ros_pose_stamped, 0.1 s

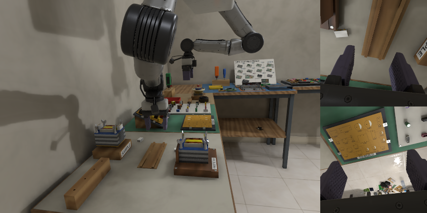R 143 -260 253, 0 0 -100, 1 -100 0, 94. L 192 185 117, -1 0 -100, 99 16 -1, 56. Base. Camera -59 857 379, 32 -92 -25, -95 -31 -7
right_pose: {position: {x: 0.1429, y: -0.2597, z: 0.2533}, orientation: {x: -1.000, y: -0.003, z: -0.002, w: 0.000}}
right_gripper: {position: 0.0940}
left_pose: {position: {x: 0.1918, y: 0.1853, z: 0.1174}, orientation: {x: -0.650, y: -0.760, z: 0.003, w: 0.001}}
left_gripper: {position: 0.0561}
base: {forward: 0.0000, left: 0.0000, turn_left: 0.000}

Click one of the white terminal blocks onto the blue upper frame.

right_pose: {position: {x: 0.1430, y: -0.2597, z: 0.2535}, orientation: {x: -1.000, y: -0.003, z: -0.002, w: 0.001}}
left_pose: {position: {x: 0.2231, y: 0.1605, z: 0.1112}, orientation: {x: -0.511, y: -0.859, z: 0.003, w: 0.001}}
base: {forward: 0.0000, left: -0.0001, turn_left: 0.000}
